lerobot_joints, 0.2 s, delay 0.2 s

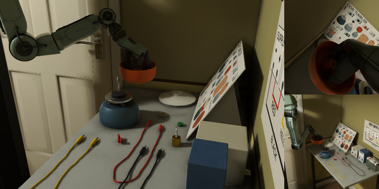R joints -46 2 108 -23 -81 38, 470 313 123, 0 1 -100, 100 9 0, 43, tips 19 25 148, 32 87 150, 8 87 149, -13 51 68. Torso joints 758. Base. Camera 900 -730 485, -34 86 -38, 93 36 -1
{"j1.pos": -46.3, "j2.pos": 2.4, "j3.pos": 108.1, "j4.pos": -23.5, "j5.pos": -81.2, "j6.pos": 38.5, "grip.pos": 37, "thumb_x.pos": 19.3, "thumb_y.pos": 25.2, "thumb_z.pos": 148.2, "index_x.pos": 31.6, "index_y.pos": 86.5, "index_z.pos": 149.8, "middle_x.pos": 8.1, "middle_y.pos": 87.1, "middle_z.pos": 149.4, "ring_x.pos": -13.5, "ring_y.pos": 50.7, "ring_z.pos": 67.6, "t1.pos": 758.3, "forward.pos": 0.0, "left.pos": 0.0, "turn_left.pos": 0.0}

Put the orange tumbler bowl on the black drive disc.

{"j1.pos": -45.6, "j2.pos": 5.2, "j3.pos": 117.8, "j4.pos": -30.1, "j5.pos": -98.3, "j6.pos": 44.1, "grip.pos": 24, "thumb_x.pos": 21.4, "thumb_y.pos": 49.4, "thumb_z.pos": 142.3, "index_x.pos": 29.8, "index_y.pos": 74.0, "index_z.pos": 146.9, "middle_x.pos": 7.9, "middle_y.pos": 75.2, "middle_z.pos": 145.6, "ring_x.pos": -13.4, "ring_y.pos": 50.8, "ring_z.pos": 67.5, "t1.pos": 758.4, "forward.pos": 0.1, "left.pos": 0.0, "turn_left.pos": 0.0}
